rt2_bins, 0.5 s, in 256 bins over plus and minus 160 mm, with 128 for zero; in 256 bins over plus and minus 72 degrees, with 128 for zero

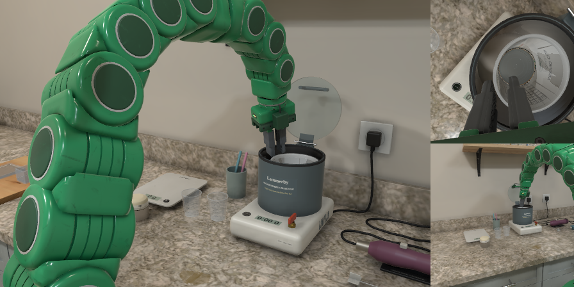R 47 -662 217, 3 -27 -96, -59 -78 21, 19. Camera -352 209 521, 53 -80 -29, -83 -55 -1

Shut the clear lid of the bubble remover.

0 119 85 193 111 144 149 145
